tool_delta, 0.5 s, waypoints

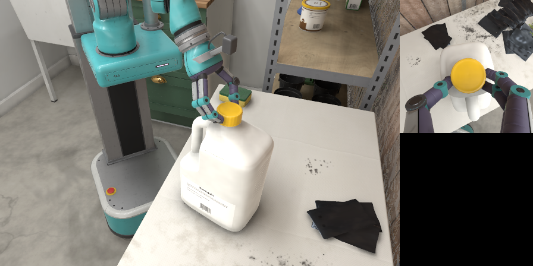R 48 341 455, 44 79 -43, -68 -2 -73, 38, tips 0 -24 121, 10 30 123, -10 26 121. Camera 606, 0 66 75, 100 0 0

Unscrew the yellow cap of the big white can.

R504494500498499506514t500489500i500509500m500510501
